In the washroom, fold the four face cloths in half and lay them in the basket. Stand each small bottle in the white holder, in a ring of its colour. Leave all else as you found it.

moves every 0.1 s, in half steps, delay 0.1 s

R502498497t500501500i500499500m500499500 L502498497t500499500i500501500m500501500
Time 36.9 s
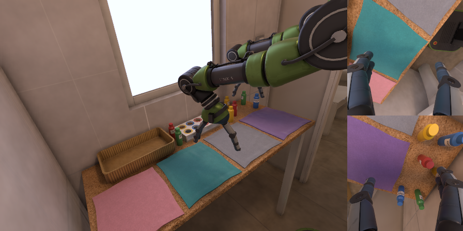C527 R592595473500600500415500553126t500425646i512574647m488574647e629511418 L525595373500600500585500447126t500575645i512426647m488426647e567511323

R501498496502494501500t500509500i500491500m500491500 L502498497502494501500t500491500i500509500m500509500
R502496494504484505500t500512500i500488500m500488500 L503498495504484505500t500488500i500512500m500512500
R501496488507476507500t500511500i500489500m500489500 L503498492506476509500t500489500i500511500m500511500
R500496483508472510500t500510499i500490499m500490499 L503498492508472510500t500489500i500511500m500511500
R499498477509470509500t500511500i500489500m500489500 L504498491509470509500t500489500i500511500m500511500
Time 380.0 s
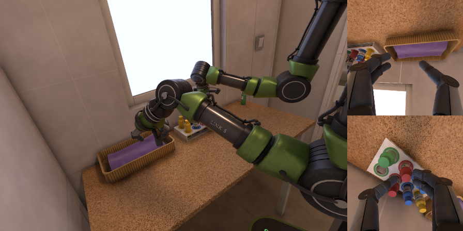C527 R527602449498600499478498403031t500476646i512524646m488523647e602562400 L469582376483582555404500471060t500539646i512462647m488462647e561564300

R503466500
R503470500
R501480498
R501488498
hold
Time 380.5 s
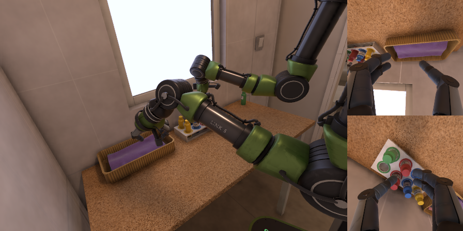C527 R527596449498600499478499403032t500475646i512524647m488524647e601562401 L469582376483582555404500471060t500539646i512462647m488462647e561564300

hold
hold
R513486509t500499500m500501500
R525474520500504500500
R535466530502506501500
R540468533502506501500i500501500
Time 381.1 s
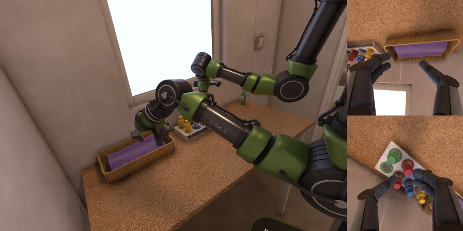C527 R529593451498600499477498403033t500474646i512524647m488525647e601562401 L469582375483582555404500471060t500539646i512462647m488462647e561564300

R545478536502506501500
R551488538500508500500t500499500m500501500
R557496544502508501500i500501500
R561498550502510501500
R564500552502510501500
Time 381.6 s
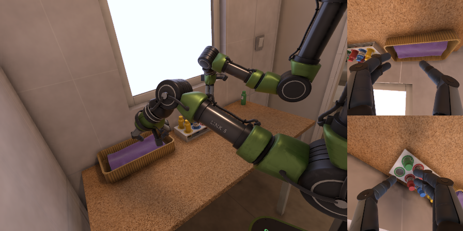C527 R539589460497600500471499404035t500473646i512525647m488526647e605562402 L469582376483582555404500471060t500539646i512462647m488462647e561564300

R567500554503510500500i500501500
R572498558503510500500
R575498560503510500500
R577500561503512500500
R579500562503512500500t500499500m500501500
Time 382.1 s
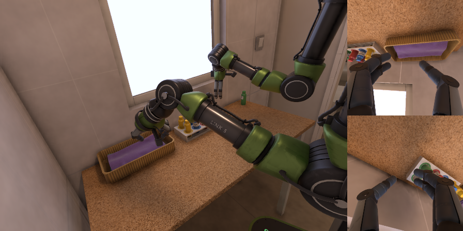C527 R554589473497600501464500407036t500473646i512526647m488526647e610563402 L469582376483582555404500471060t500539646i512462647m488462647e561564300

R579498565502512501500
R579498565502510501500
R579498565503510500500
R577498564503510500500t500499500i500501500m500501500
R577498561503512500500
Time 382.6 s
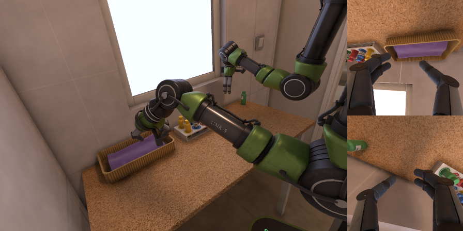C527 R571590488496600502456500410037t500472646i512526647m488527647e613563404 L469582376483582555404500471060t500539646i512462647m488462647e561564300

R575498560504512501500
R573500556504510501500
R569498555504510501500i500501500
R565498553503510500500
R561498550503510500500t500499500i500501500m500501500
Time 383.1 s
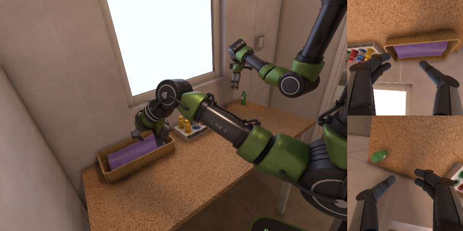C527 R587590501496600504449501414039t500471646i512527647m488527647e614563408 L470582376483582555404500471060t500539646i512462647m488462647e561564300

R557500544502510501500
R552504541502508501500
R546516535503508500500
R542530531501506498500i500501500m500501500
R537540528503506500500
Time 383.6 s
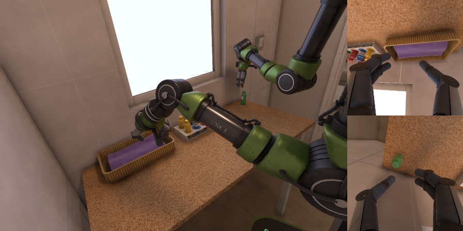C527 R598591511496600505444502417041t500470646i512528647m488528647e615561414 L470582376483582555404500471060t500539646i512462647m488462647e561564300

R532540525
R521528515
R511514505500502500500
hold
hold
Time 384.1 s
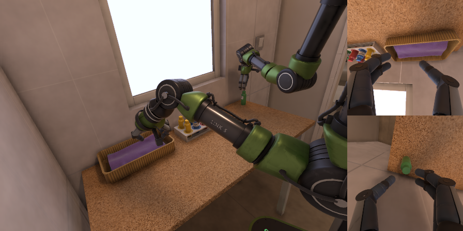C527 R603598515496600506441502419041t500470646i512529647m488529647e616561415 L470582376483582555404500471060t500539646i512462647m488462647e561564300

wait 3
R502504497i500499500m500499500
R503512495t500501500
R503520495501500498500t500505499i500497499m500496499
R502524497t500504500i500497500
R502526497t500503499
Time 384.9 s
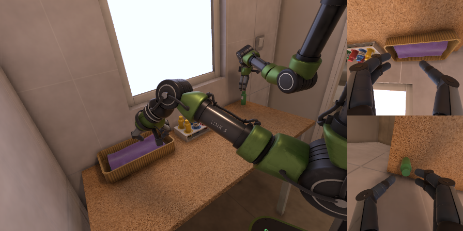C527 R603600515496600506441502419039t500471646i512528647m488528647e616561415 L470582376483582555404500471060t500539646i512462647m488462647e561564300

R502526497t500506498i500495499m500494499
R501526498t500501500i500499500m500500501
R501520498t500504499i500497499m500497499
R501514498t500499501i500499500m500500501
Rt500502500i500498500m500497500
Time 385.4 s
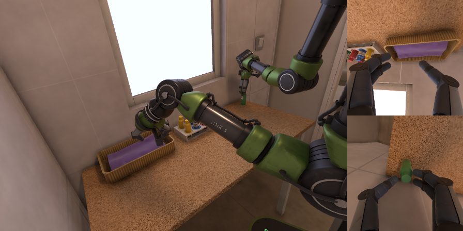C527 R604606515497600506441503419030t500477645i512524646m488524646e616562414 L470582376483582555404500471060t500539646i512462647m488462647e561564300

Rt500499501i500499501m500500501
Rt500503500i500498500m500498499
Rt500502501i500498501m500498500
Rt500502500i500498500m500497500
Rt500506498i500494499m500493499
Rt500502500i500498500m500499500
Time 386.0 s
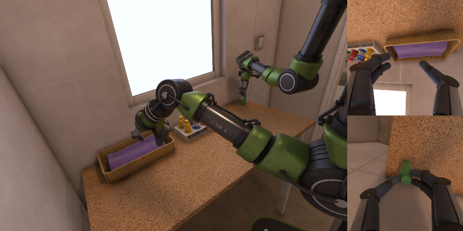C527 R604607515497600506441503419024t500479645i512521647m488520646e616562414 L470582376483582555404500471060t500539646i512462647m488462647e561564300

Rt500505499i500496499m500497499
Rt500498501i500500501m500500501
Rt500504499i500496499m500496499
Rt500499501i500499501m500499501
Rt500503499i500497499m500498499
Rt500507497i500495498m500495498
Rt500512496i500491497m500492497
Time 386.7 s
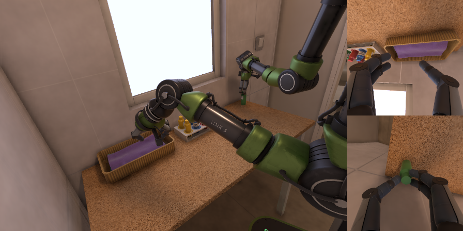C527 R604607515497600506441503419015t500484645i512516646m488516646e616562414 L470582376483582555404500471060t500539646i512462647m488462647e561564300

Rt500510496
Rt500509497
Ri500491497m500492497
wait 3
R502480497499500502500
R502462497497500505500
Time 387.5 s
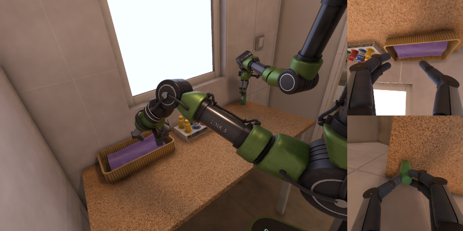C527 R604607515497600506441503419011t500486644i512515646m488514645e616562414 L470582376483582555404500471060t500539646i512462647m488462647e561564300

R501452496494498505500
R499452492494496505500
R489456485496494502500
R477458477499492502500
R460462467500490500500
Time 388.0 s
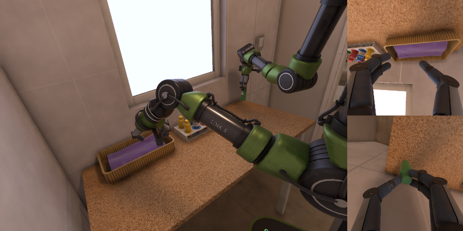C527 R603598513494600503443498418011t500486644i512515646m488514645e616561415 L470582376483582555404500471060t500539646i512462647m488462647e561564300

R447464458500488500500
R437468454500488500500
R434474451500488500500
R433482453499488502500
R433488456499488502500
